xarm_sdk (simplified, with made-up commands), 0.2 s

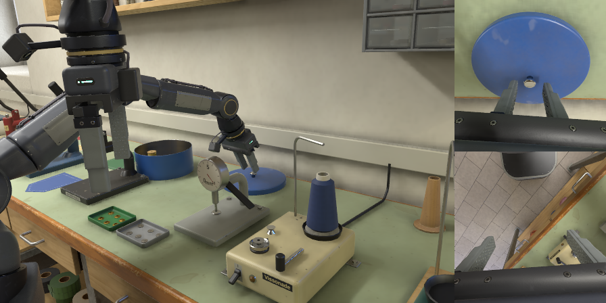R 370 -13 1161, 0 0 -100, 0 100 0, 110. L 606 637 916, 33 26 -91, -62 78 0, 38. Camera 492 -478 1307, 4 96 -29, 100 -6 -5
right.set_servo_cartesian([369.6, -12.7, 1160.7, -179.9, -0.1, -180.0])
right.set_gripper_position(850)
left.set_servo_cartesian([605.6, 637.2, 916.5, 179.8, 24.8, -141.5])
left.set_gripper_position(293)

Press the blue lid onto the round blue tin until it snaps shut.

right.set_servo_cartesian([369.8, -12.6, 1160.6, -179.9, 0.0, -180.0])
left.set_servo_cartesian([608.6, 639.2, 911.1, 179.8, 24.8, -141.5])
